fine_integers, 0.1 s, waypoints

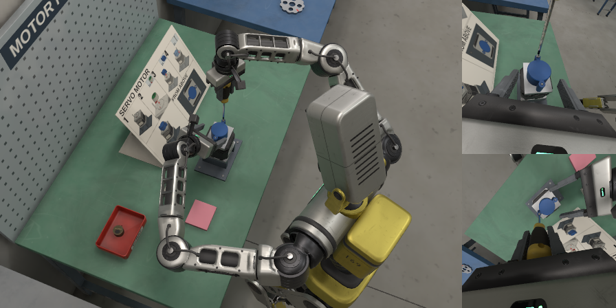R 517 -79 336, 0 0 -100, 16 99 0, 33. L 505 -6 200, 5 -82 -57, -100 -6 1, 80. Base. Camera -2 580 1442, 29 -40 -87, -77 -64 4
51695,-7920,33591,-2483,-31287,22,3342,50486,-552,20027,17044,-15921,8810,7953,0,0,0

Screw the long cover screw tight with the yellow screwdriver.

51771,-7958,33634,5710,-30884,25,2336,50552,-593,20047,16927,-16061,8809,7953,-17,-3,1
